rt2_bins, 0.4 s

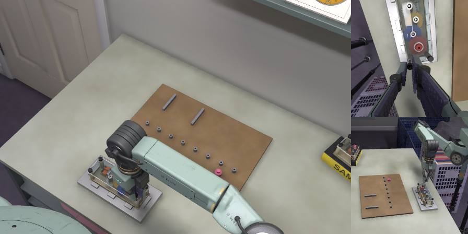R 489 157 102, 0 0 -100, 100 -4 0, 9. Base. Camera 148 -277 1148, 46 40 -80, 66 -75 1

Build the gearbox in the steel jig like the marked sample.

0 128 128 125 128 128 128 254 128 128 128
